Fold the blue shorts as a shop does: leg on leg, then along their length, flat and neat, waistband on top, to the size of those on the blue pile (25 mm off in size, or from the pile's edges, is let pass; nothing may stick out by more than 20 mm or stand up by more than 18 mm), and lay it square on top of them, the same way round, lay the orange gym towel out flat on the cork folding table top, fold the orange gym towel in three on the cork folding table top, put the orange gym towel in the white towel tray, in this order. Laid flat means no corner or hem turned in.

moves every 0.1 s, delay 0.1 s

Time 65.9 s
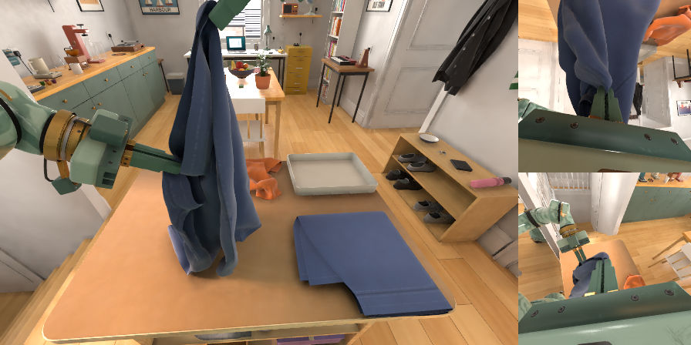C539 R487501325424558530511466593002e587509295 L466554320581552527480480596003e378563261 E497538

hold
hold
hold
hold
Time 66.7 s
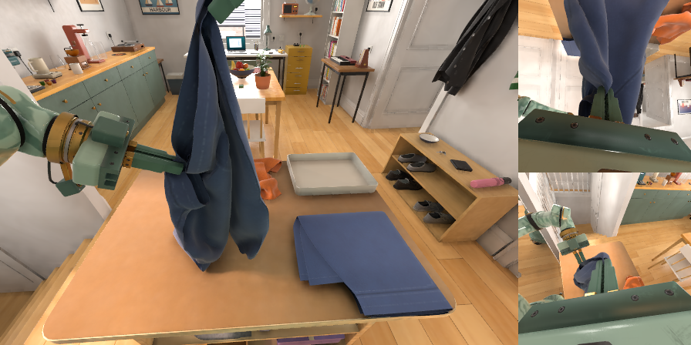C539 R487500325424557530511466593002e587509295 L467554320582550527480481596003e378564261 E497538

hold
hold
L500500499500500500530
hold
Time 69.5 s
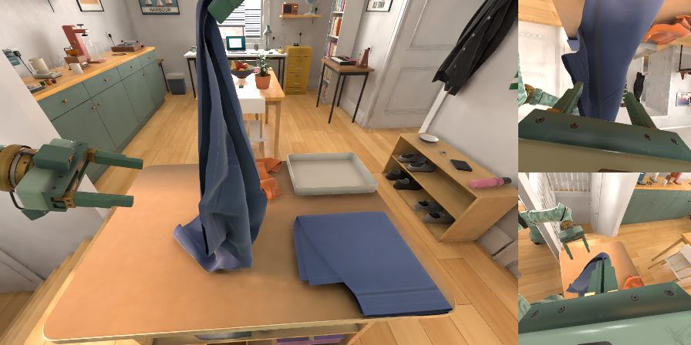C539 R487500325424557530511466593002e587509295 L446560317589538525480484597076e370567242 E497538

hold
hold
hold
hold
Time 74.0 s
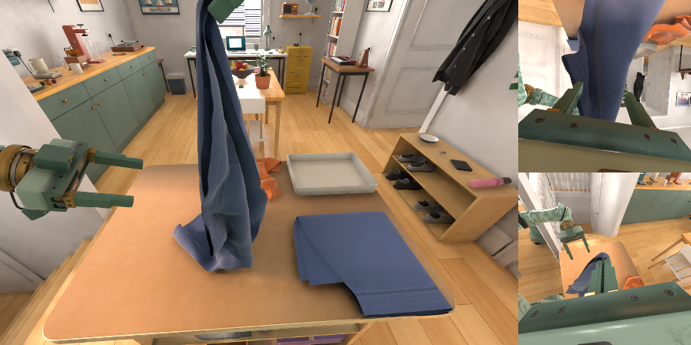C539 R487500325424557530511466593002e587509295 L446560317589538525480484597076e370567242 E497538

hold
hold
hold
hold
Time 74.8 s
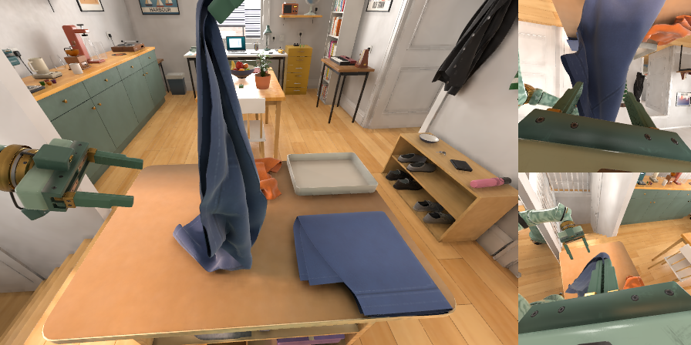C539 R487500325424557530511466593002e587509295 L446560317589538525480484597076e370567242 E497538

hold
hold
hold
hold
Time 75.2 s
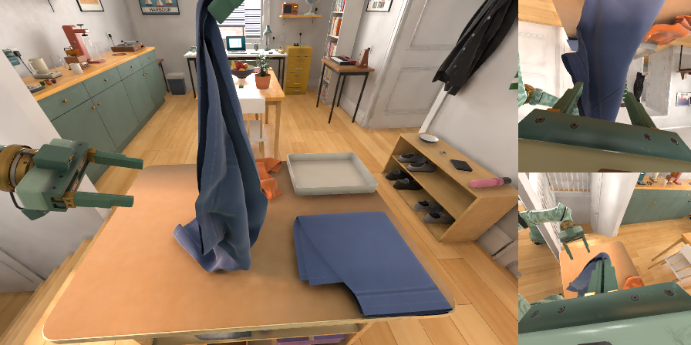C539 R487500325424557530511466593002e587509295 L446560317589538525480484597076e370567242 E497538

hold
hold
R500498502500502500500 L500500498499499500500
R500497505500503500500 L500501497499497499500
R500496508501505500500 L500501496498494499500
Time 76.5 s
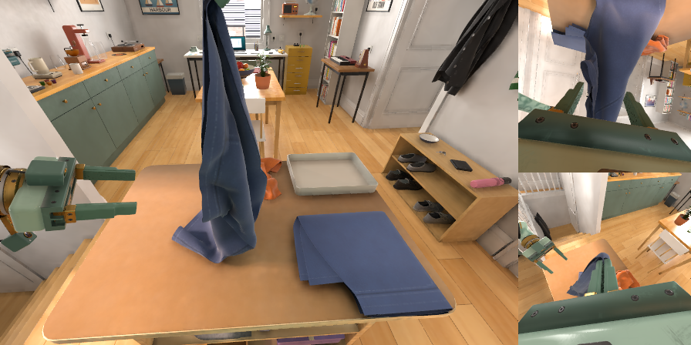C539 R486496339434558548534466588002e582503294 L446563313581539544455493589070e365557229 E497538

R501494514501509501500 L499502494497491499500e496473486
R501494514500509500500 L500502494498492500500e498491488
R500494514500509500500 L500502495498492500500e500509491
R499495513501508500500 L499502495497492499500
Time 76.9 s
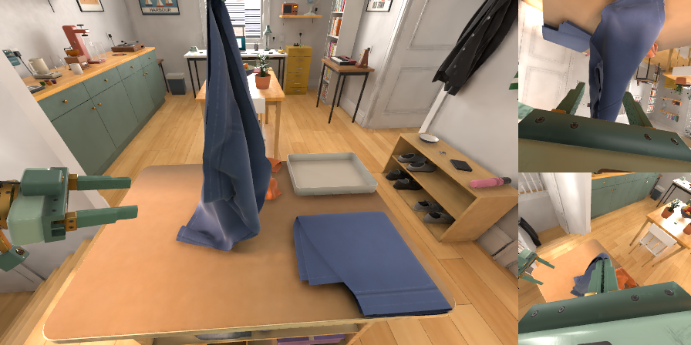C539 R486494345441558556545466582002e578500293 L446564311575541553444496583069e363548223 E497538

R501495512501507500500 L499502496497492499497
R501495508501505501500 L499501497498494500500
R501496504501504501500 L499500498499496500500
R500498502
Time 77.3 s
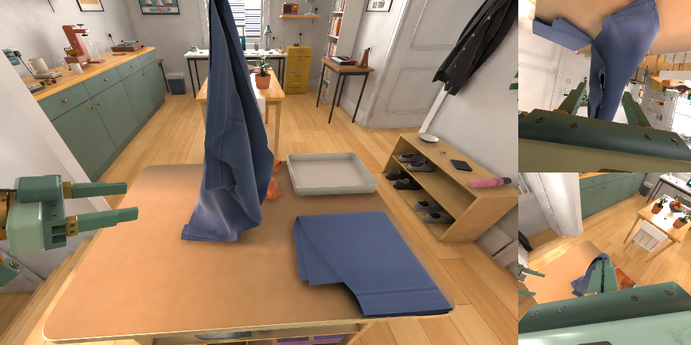C539 R486492350446557562553466578002e574498292 L445564310569542559435500576066e364553220 E497538

L500500499
hold
hold
R501499498500500500500
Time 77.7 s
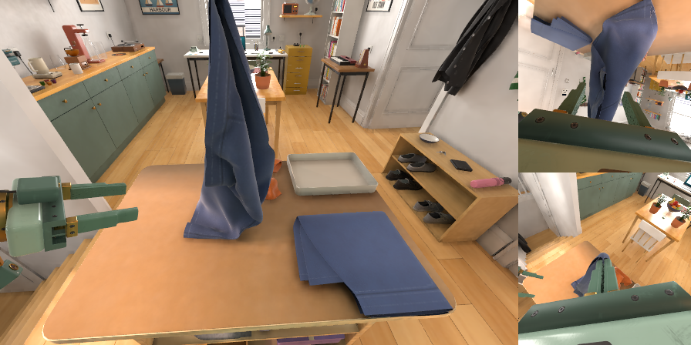C539 R486492350447557563554465577002e573498292 L445565309569542559435500576066e364554220 E497538

hold
hold
hold
hold
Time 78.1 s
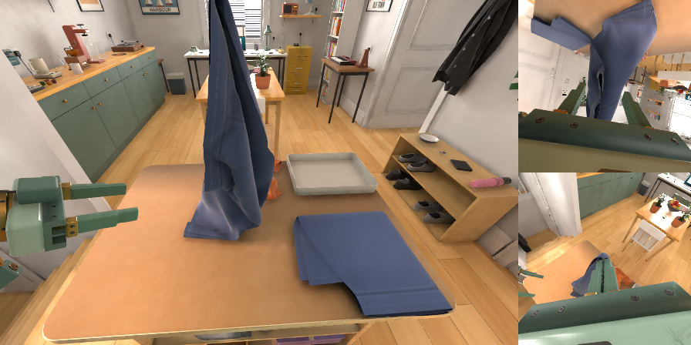C539 R486492350447557562554466577002e573498292 L445565309569542559435500576066e364554220 E497538

hold
hold
hold
hold
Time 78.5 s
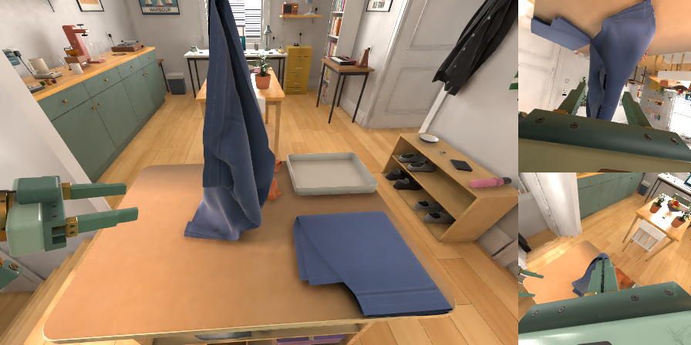C539 R486492350447557562554466577002e573498292 L445565309569542559435500576066e364554220 E497538

hold
hold
hold
hold
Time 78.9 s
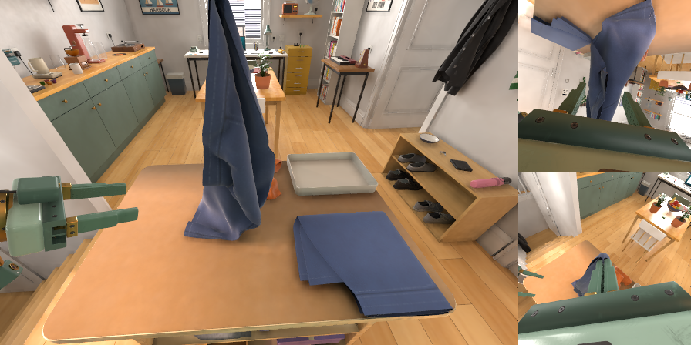C539 R486492350447557562554466577002e573498292 L445565309569542559435500576066e364554220 E497538

hold
hold
hold
hold
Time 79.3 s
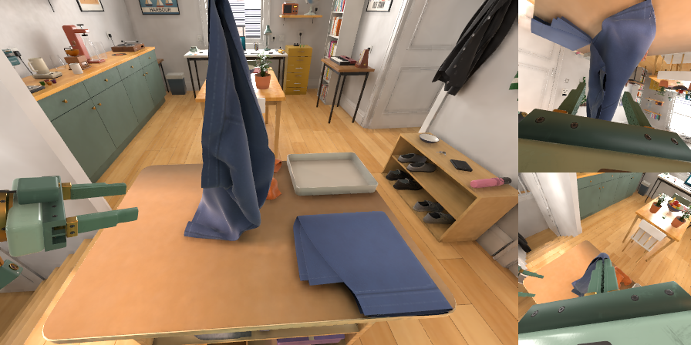C539 R486492350447557562554466577002e573498292 L445565309569542559435500576066e364554220 E497538

hold
hold
hold
hold
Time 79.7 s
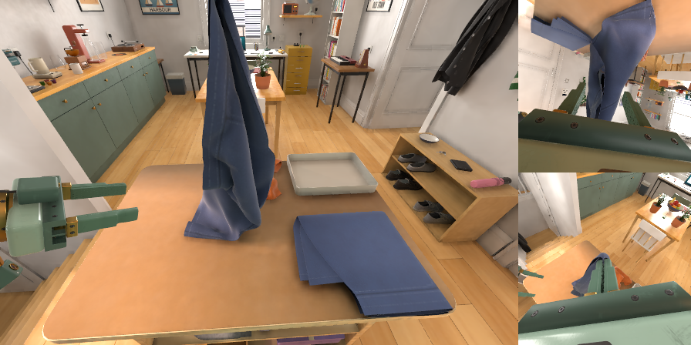C539 R486492350447557562554466577002e573498292 L445565309569542559435500576066e364554220 E497538

hold
hold
hold
hold
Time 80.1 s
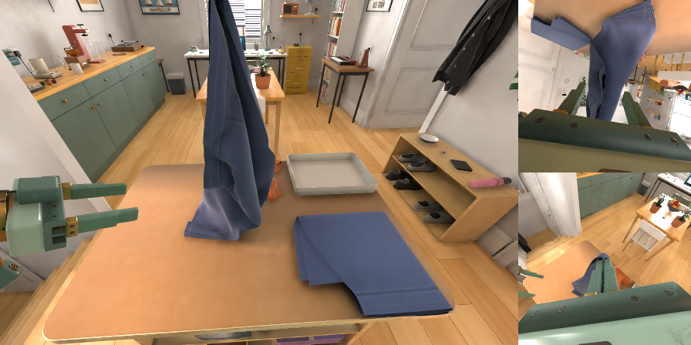C539 R486492350447557562554466577002e573498292 L445565309569542559435500576066e364554220 E497538

hold
hold
hold
hold
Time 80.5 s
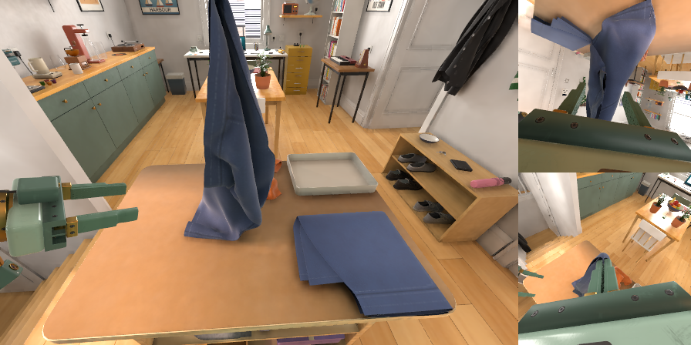C539 R486492350447557562554466577002e573498292 L445565309569542559435500576066e364554220 E497538

hold
hold
hold
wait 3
L504500503500502499497
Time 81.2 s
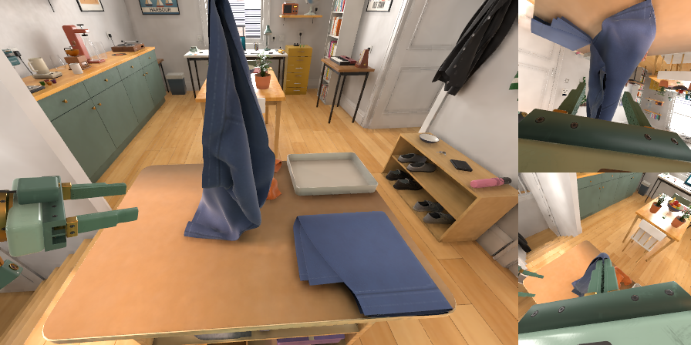C539 R486492350447557562554466577002e573498292 L445565309569542559435500576066e364554220 E497538

L507501507500503498500
L509502512500504497500e498441519
L509503517501504496490e502440525
L511505520501504495500
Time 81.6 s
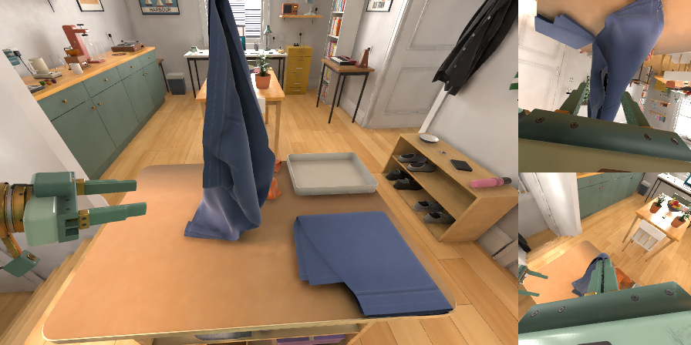C539 R486492350447557562554466577002e573497292 L448565314573540556439502579053e363539224 E497539

L515505520500505494500
R499499500 L517505519500505494495
L518505518501505494500
L520505516501505495500
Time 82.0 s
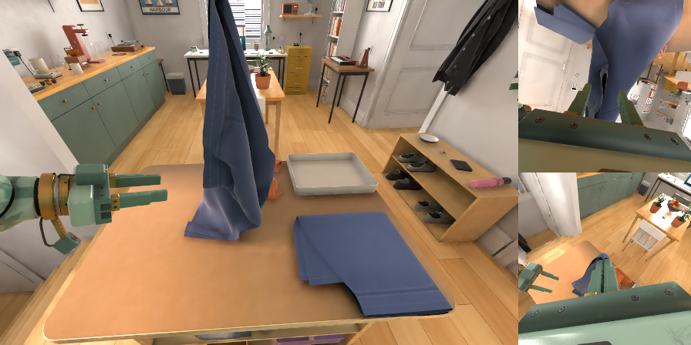C539 R486492350447558562554466577002e573498292 L455568323580533550445507583048e366532239 E497538

L521505514501503497500
L522505513500501498497
L517503508
L508501503500500500500
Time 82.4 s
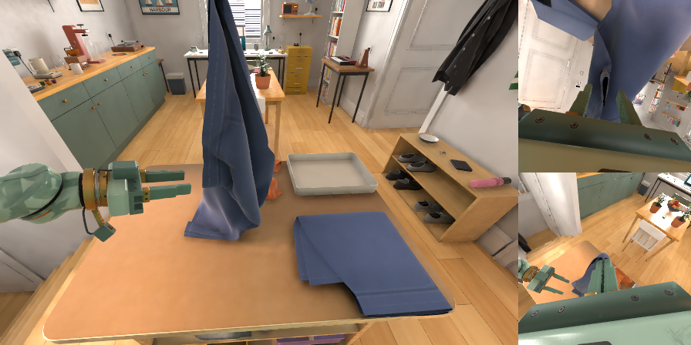C539 R486492350447558562554466577002e573497292 L464571329583530547449509585045e370535251 E497538

hold
hold
hold
L501499499
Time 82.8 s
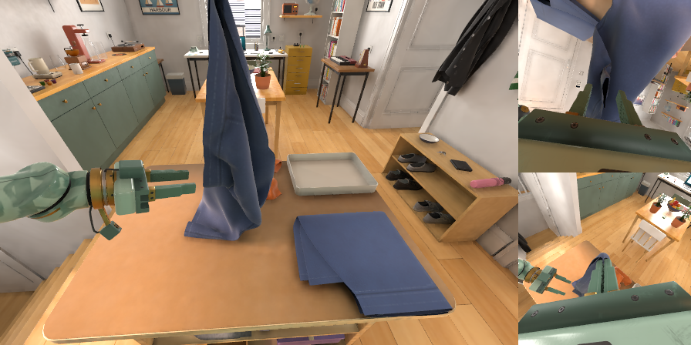C539 R486492350447557562554466577002e573498292 L465571330583530547448508585045e370535253 E497538

hold
L500499499
L497499500
L493498500501499501500
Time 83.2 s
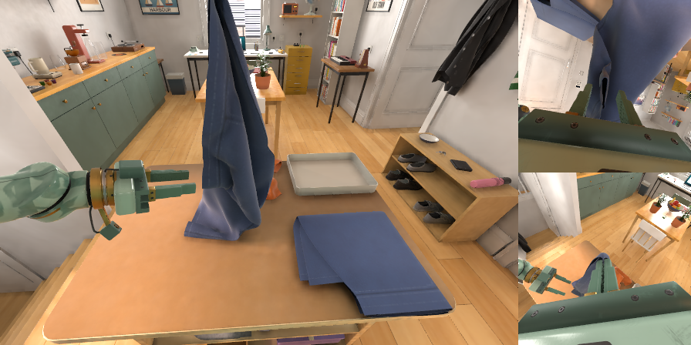C539 R486492350447557562554466577002e573498292 L465571330583530547448508585045e370535253 E497538

L489498500501499502500
L486497500501498503500
L483497501501497503500
L480496500500497503500
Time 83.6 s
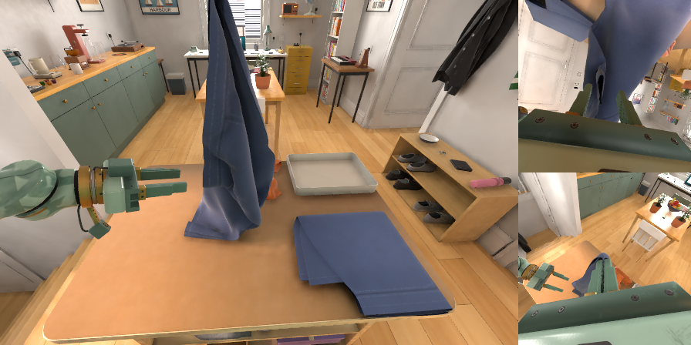C539 R486492350447557562554466577002e573498292 L459570330581532550446505584045e369534250 E497538

L476495500500497504500
L474495499501496504500
L473495498501496503500
L471495498500495503500
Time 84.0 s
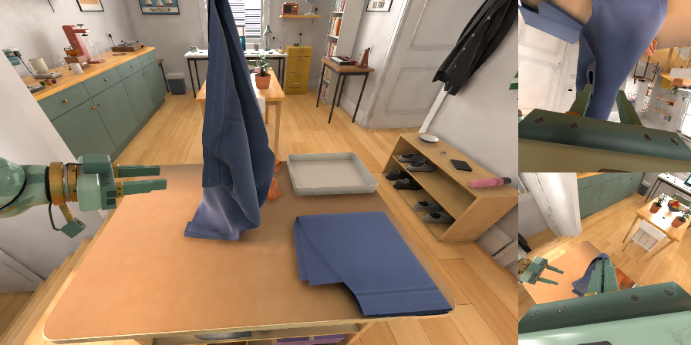C539 R486492350447557562554466577002e573498292 L448568330576536554441502581045e367532243 E497538

L470496497500495502500e495501477
L472497496499495501500e496504477
L474498495499495501500e496508478
Re500500499 L476499495499495500500e496512479
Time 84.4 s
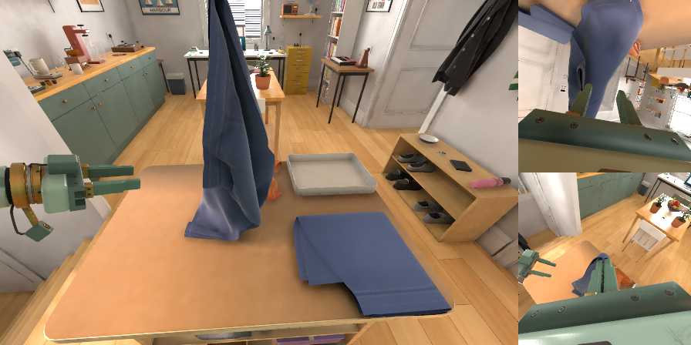C539 R486493351447557562554466577002e573498292 L436568329571538559435501576045e365533233 E497538

L480500494499495499500e497515481
Re498503501 L485502494498496498500e498520485
L490503495498498497500e499521489
Re499503502 L496504497498499497500e500523494
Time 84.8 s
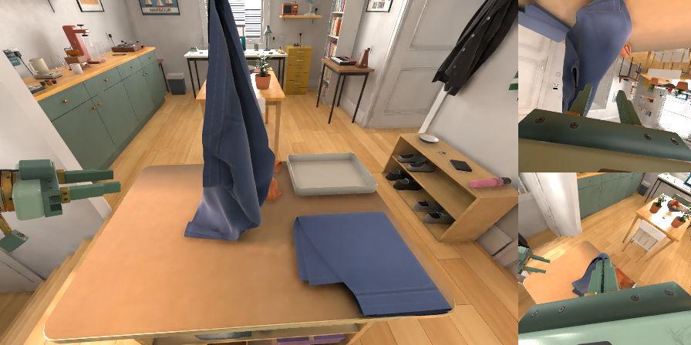C539 R486492350447557562553466577002e573498292 L427568326568538563431504572045e363540225 E497538

L502505498498500497500e502526499
L509504499498501497500e503526505
L514504500498502498500e504524510
L519503502498504498500e504522513
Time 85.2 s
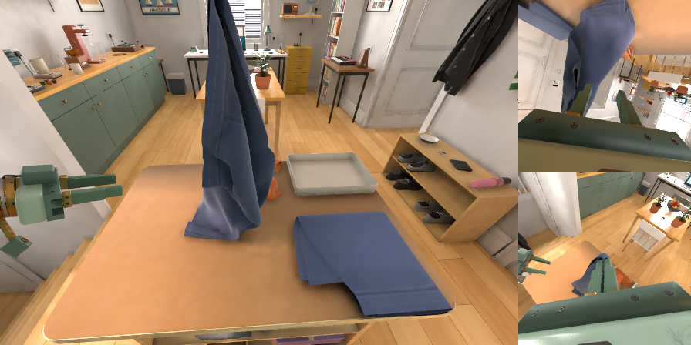C539 R486492350447557562554466577002e573498293 L429570326570537562431510572045e364551224 E497538

L523502503498505499500e505520517
L526501503499506500500e506518520
L528500503499506501500e507514523
L528499503499506502500e507510524
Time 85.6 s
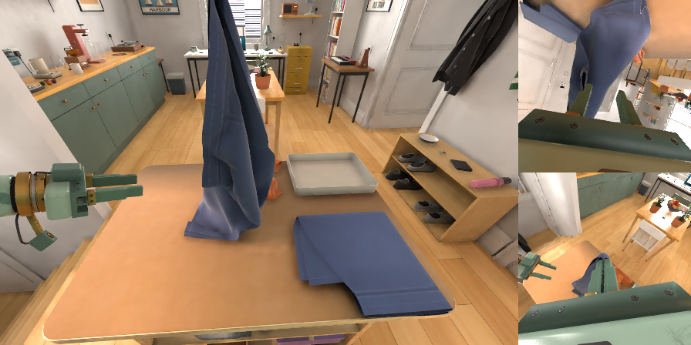C539 R486492350447558562554466577002e573498292 L439571327575537555437512577045e366560231 E497538

L528498502500506503500e508507524
L528497502501506504500e508504524
L527496501501506504500e508501524
L524497501500505504500e507499522
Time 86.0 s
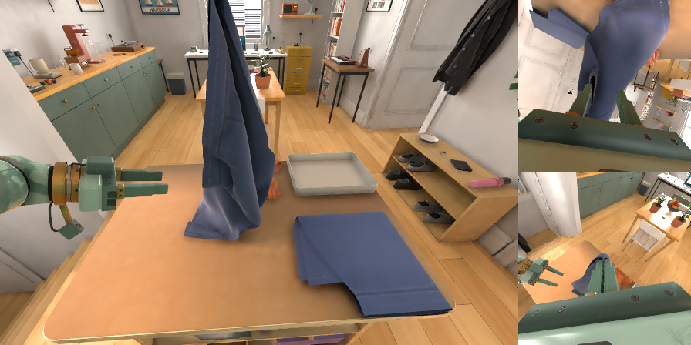C539 R486492350447557562554466577002e573498293 L452571329578541548444509583045e370564242 E497538

L521497501501504505500e507497520
L518497500501504505500e506496518
L516497499501504504500e505495515
L513497500501503504500e505495513
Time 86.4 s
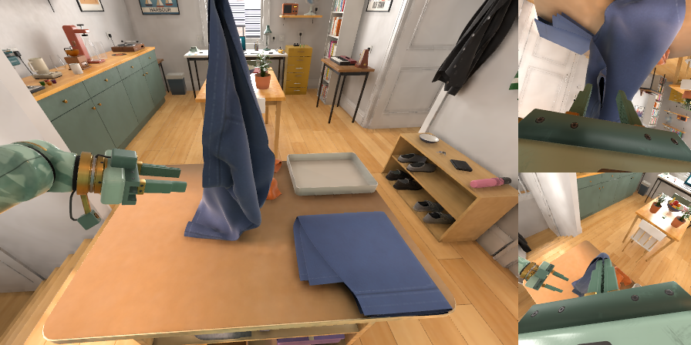C539 R486492350447558562554466577002e573498292 L461570329578546543449505586045e373562251 E497538

L509498500501502503500e504496510
L506499500501501502500e502497506
L503498500
hold
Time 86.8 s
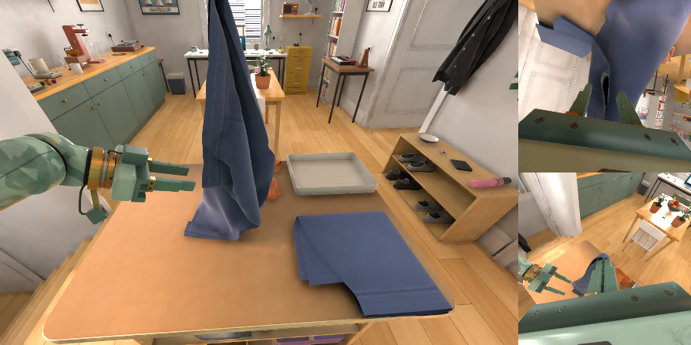C539 R486492350447558562554466577002e573498292 L464569330577549542451502587045e374561256 E497539

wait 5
L501500499
hold
hold
L500499499
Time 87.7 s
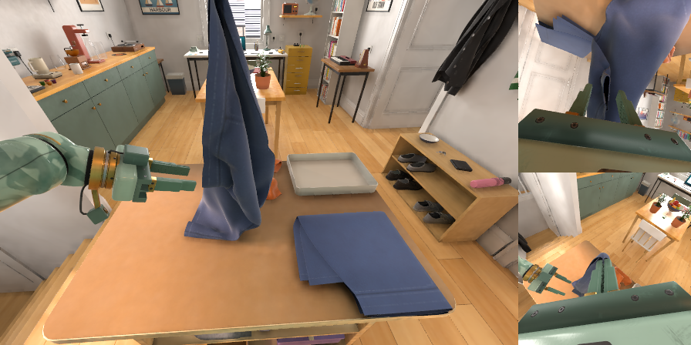C539 R486492350447557562554466577002e573498292 L465569330577549542451502587045e374561256 E497538

L501500500
L504501501
L508503503
L512505506
L514507507
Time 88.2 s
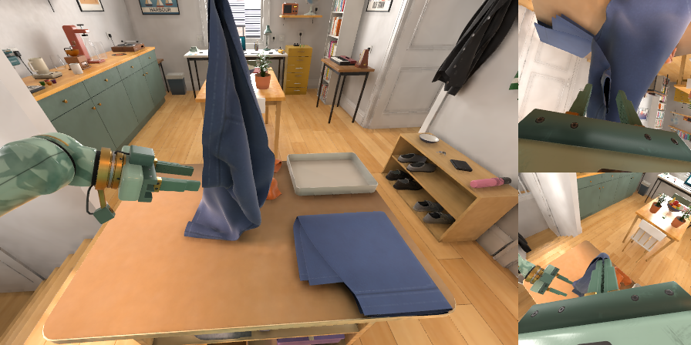C539 R486492350447557562554466577002e573498293 L467570331577549542451502587045e375561258 E497538

L515508508
L515507508
L514506506
L511505504
